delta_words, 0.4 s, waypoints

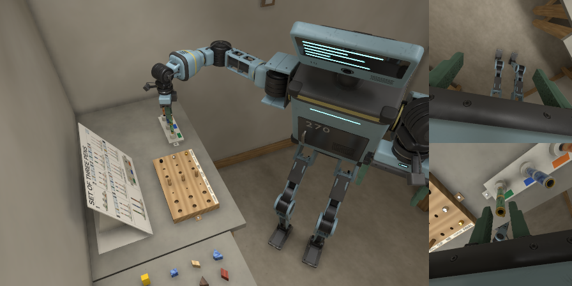R -225 834 1090, 0 100 0, -1 0 100, 27. L 395 576 444, 0 100 0, -85 0 53, 110. Base. Camera 988, -1 68 73, 100 2 0

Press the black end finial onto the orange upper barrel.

R up 10 near 1 L right 0 B500500500
